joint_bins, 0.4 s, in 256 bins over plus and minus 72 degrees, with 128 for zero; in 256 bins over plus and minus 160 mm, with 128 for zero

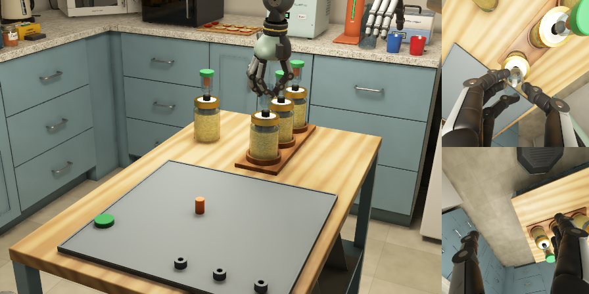R joints -37 135 38 111 -69 29 55, 490 -323 332, 0 0 -100, 0 100 0, 126, tips 0 -75 145, 23 74 147, 0 74 147, -23 74 147. L joints 107 8 -120 75 -66 20 -147, 618 52 209, 6 0 -100, -57 -82 -4, 25, tips 0 20 143, 23 -18 146, 0 -23 146, -23 2 141. Torso joints 840. Base. Camera -146 1094 615, 61 -68 -40, -74 -67 1

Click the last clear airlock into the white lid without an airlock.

128 128 128 129 128 128 128 255 128 128 128 128 128 128 128 128 128 128 128 128 130 129 129 130 127 129 128 21 128 128 128 128 128 128 128 128 128 128 128 128 128 128 128 128
